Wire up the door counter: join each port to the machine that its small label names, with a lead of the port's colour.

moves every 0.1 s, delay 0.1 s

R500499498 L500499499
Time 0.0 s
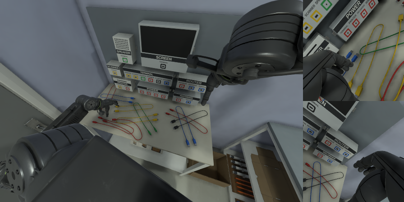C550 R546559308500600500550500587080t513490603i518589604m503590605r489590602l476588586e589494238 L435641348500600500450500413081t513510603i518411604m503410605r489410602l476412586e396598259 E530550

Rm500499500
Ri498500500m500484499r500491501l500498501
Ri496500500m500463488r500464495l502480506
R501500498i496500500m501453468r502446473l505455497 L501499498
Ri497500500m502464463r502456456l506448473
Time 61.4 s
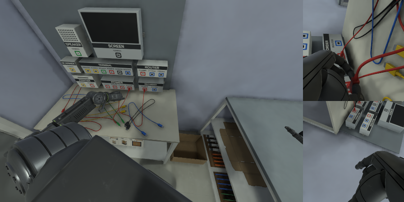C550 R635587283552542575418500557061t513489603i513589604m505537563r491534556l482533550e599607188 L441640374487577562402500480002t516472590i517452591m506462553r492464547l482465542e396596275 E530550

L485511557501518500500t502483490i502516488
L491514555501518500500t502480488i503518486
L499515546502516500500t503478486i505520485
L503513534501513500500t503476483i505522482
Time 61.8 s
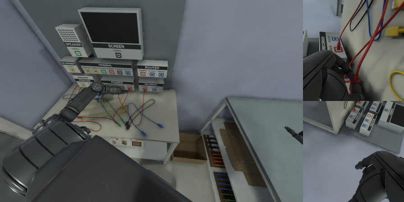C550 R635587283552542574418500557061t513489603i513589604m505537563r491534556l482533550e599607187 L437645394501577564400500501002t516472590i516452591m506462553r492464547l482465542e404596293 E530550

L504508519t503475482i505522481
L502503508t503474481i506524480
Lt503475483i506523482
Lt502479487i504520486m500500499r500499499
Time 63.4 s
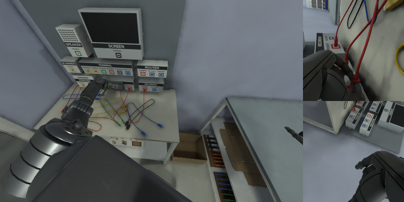C550 R635587283552542574418500557061t513489603i513589604m505537563r491534556l482533550e599607188 L438647405510577563401500516002t517472591i516452592m506462552r492463547l481465542e419595312 E530550

Lt501478486i505521484
Lt501476483i505522481
Lt502474481i506524479
hold
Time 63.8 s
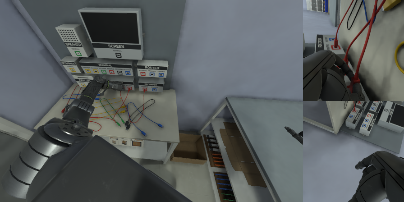C550 R635587283552542574418500557061t513489603i513589604m505537563r491534556l482533550e599607188 L438647405511577563402500517002t517472591i515452592m506462552r492463547l481465543e420594313 E530550

hold
hold
hold
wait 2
L500499502
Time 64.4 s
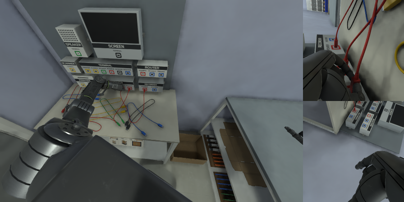C550 R635587283552542574418500557061t513489603i513589604m505537563r491534556l482533550e599607188 L438647405511577563402500517002t517471591i515451592m506462552r492463547l481465543e420594313 E530550

L500499504
L500499505
L501499505
L500500505
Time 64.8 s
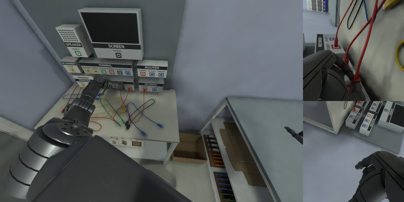C550 R635587283552542574418500557061t513489603i513589604m505537563r491534556l482533550e599607188 L438647406511577563402500517002t518471591i515451592m506462552r492463547l481465543e421594314 E530550

L500500506
L500500507
L501500508
hold
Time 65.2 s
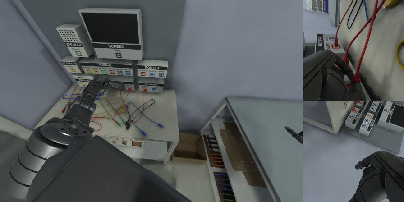C550 R635587283552542575418500557061t513489603i513589604m505537563r491534556l482533550e599607189 L438647407511577563402500518002t518471591i515451592m506462552r492463547l481465543e422593317 E530550

hold
hold
hold
hold
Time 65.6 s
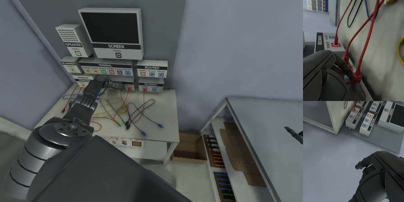C550 R635587283552542574418500557061t513489603i513589604m505537563r491534556l482533550e599607188 L439647408511577563402500517002t518471591i515452592m506462552r492463547l481465542e424593317 E530550

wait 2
L500499501t500479486i504520486
L500499500t500492496i502508496
Lt500501500i500499500
L500500499499500500500
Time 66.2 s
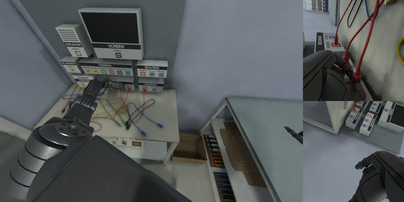C550 R635587283552542574418500557061t513489603i513589604m505537563r491534556l482533550e599607188 L439647407511577563402500517002t518471591i516452592m506462552r492463547l481465542e423593317 E530550

L499501494494498501500t500502500i499498500
L498502487489495502500t500503500i499498500
L498503482487494502500t500505500i499496500
L497502482487494502500t500504500
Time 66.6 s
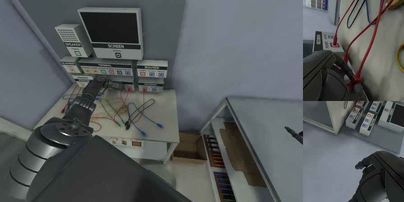C550 R635587283552542574418500557061t513489603i513589604m505537563r491534556l482533550e599607187 L438648404508582557401500514006t518474591i515449592m506462552r492463547l481465542e422593315 E530550

L498501487491496501500t500502500
Lt498499500m500501504r500500502l500500501
Lt497499500m500502506r500502505l501502504
Lt497498500m500500506r500502506l500501503
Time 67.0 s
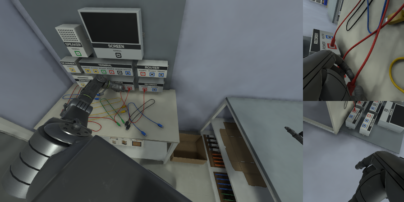C550 R635587283552542574418500557061t513489603i513589604m505537563r491534556l482533550e599607187 L437649401504587549400500509010t517477591i515446592m506463554r492463548l481465543e419593313 E530550

Lm500500505r500501503l501502505
Lm500500504r500500502
Lm500501503r500500502l501501503
Lm500500502
L501499499l500500501
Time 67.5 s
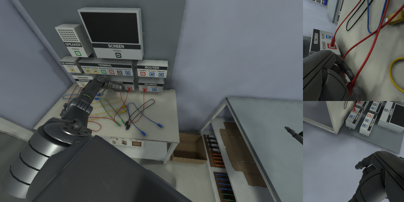C550 R635587283552542574418500557061t513489603i513589604m505537563r491534556l482533550e599607187 L437649401504587549400500509008t515475591i514446592m506464561r492465554l482468549e419593313 E530550

Lr500501501
Ll500500501
L500499498
Lt499500500
hold
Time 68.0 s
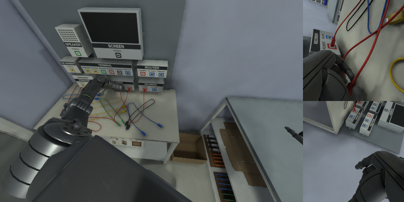C550 R635587283552542574418500557061t513489603i513589604m505537563r491534556l482533550e599607187 L438649401504587549400500510008t515475591i514446592m506463562r492466555l482468550e419593312 E530550

Lt500496500i501506500
L500500498500499500500t500496500
L500500497i501506500
Li501506500
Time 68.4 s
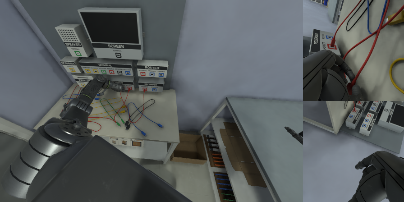C550 R635587283552542574418500557061t513489603i513589604m505537563r491534556l482533550e599607187 L438649400504587549400500509003t515472591i515450592m506463562r492466555l482468550e418593312 E530550

Lt500498499i501506499
Lt500498500
Lt500501500i500502499
Lt500497499i500504498l500500499
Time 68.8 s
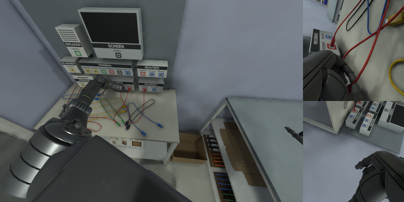C550 R635587283552542574418500557061t513489603i513589604m505537563r491534556l482533550e599607187 L438649400504587549400500509000t515471591i516455592m506463562r492466555l482468550e418594312 E530550

Lt501494497i501507496m500500497r500500498l500500498
Lt501492496i502508495l501500498
Lr500500497l501500498
Lm500500497l501499498
